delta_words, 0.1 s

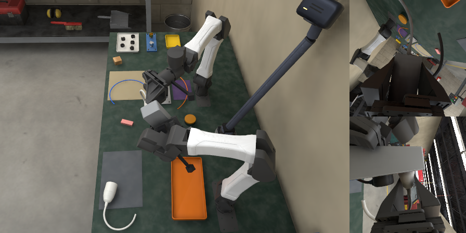R -47 700 598, -69 6 -72, -2 -100 -6, 30. L 44 841 570, 1 48 88, -86 45 -23, 62. Camera 1037, 4 79 62, 100 -6 0

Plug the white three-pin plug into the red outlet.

R left 1 away 1 tipaway 0 close 10 L left 1 close 10
